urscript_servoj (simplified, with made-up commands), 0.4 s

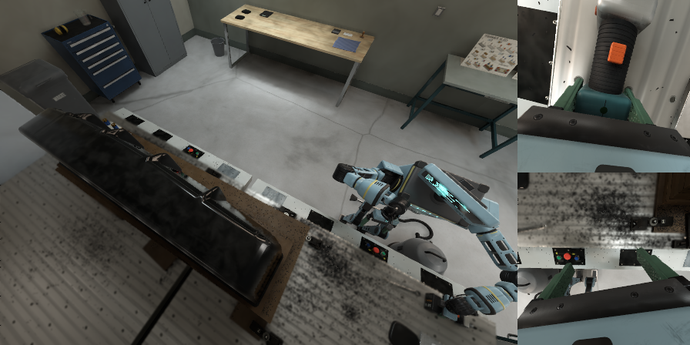R joints 151 56 -84 119 105 -101 52, 442 -249 368, 31 0 -95, 22 -97 7, 110. L joints 116 47 -104 90 -106 85 -45, 557 353 32, 2 29 -96, 100 -2 1, 70. Torso joints 363. Base. Camera 963 -683 1383, -44 -24 -87, -49 87 1
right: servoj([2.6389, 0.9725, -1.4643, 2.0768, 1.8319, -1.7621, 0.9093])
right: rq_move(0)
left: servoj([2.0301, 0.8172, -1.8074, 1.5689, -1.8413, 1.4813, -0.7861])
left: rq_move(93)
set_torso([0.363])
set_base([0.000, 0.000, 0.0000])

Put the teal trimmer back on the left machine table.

right: servoj([2.6388, 0.9752, -1.4638, 2.0791, 1.8323, -1.7617, 0.9092])
left: servoj([2.0279, 0.8078, -1.8100, 1.5648, -1.8467, 1.4890, -0.7815])
left: rq_move(116)
